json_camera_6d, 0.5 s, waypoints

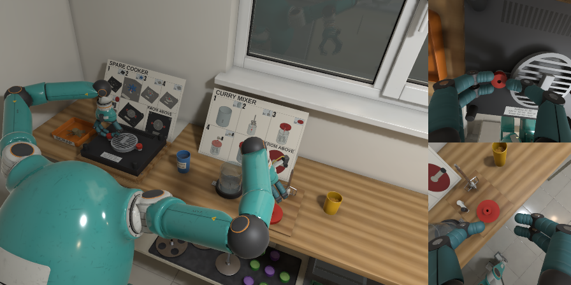R 201 157 1165, 38 59 71, 39 60 -70, 45, tips 0 -32 130, 12 31 131, -12 30 131. L -459 -30 1546, -6 78 62, 96 21 -18, 17, tips 0 18 129, 12 -17 131, -12 -16 131. Base. Camera 1043, 6 -78 -63
{"right": {"position": [0.201, 0.157, 1.165], "rotation": [0.839, -0.544, 0.004, 0.391, 0.596, -0.701], "gripper": 0.045, "thumb": [0.000, -0.032, 0.130], "index": [0.012, 0.031, 0.131], "middle": [-0.012, 0.030, 0.131]}, "left": {"position": [-0.459, -0.030, 1.546], "rotation": [0.277, -0.581, 0.765, 0.959, 0.215, -0.185], "gripper": 0.017, "thumb": [0.000, 0.018, 0.129], "index": [0.012, -0.017, 0.131], "middle": [-0.012, -0.016, 0.131]}, "base": [0.000, 0.000, 0.000]}

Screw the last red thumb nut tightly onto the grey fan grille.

{"right": {"position": [0.201, 0.157, 1.166], "rotation": [0.835, -0.550, 0.009, 0.397, 0.591, -0.702], "gripper": 0.045, "thumb": [0.000, -0.032, 0.130], "index": [0.012, 0.030, 0.131], "middle": [-0.012, 0.031, 0.131]}, "left": {"position": [-0.459, -0.031, 1.547], "rotation": [0.994, -0.003, 0.107, 0.086, 0.615, -0.784], "gripper": 0.003, "thumb": [0.000, 0.007, 0.122], "index": [0.012, -0.007, 0.126], "middle": [-0.012, -0.005, 0.126]}, "base": [0.000, 0.000, 0.000]}
